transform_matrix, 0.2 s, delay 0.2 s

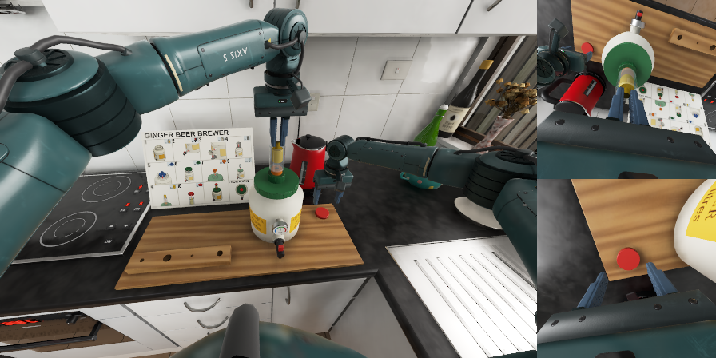R 552 -267 85, 1 0 -100, 1 100 0, 69. L 523 -79 338, 13 0 -99, 0 100 0, 11. Base. Camera 115 -10 534, 79 -9 -61, -11 -99 0
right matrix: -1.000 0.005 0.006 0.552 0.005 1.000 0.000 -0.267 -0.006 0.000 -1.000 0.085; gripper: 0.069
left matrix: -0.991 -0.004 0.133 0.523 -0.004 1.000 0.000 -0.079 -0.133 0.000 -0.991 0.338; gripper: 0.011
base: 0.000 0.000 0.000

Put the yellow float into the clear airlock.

right matrix: -1.000 0.007 0.005 0.550 0.007 1.000 -0.001 -0.261 -0.005 -0.001 -1.000 0.035
left matrix: -0.991 -0.004 0.132 0.523 -0.004 1.000 0.000 -0.079 -0.132 0.000 -0.991 0.338; gripper: 0.008
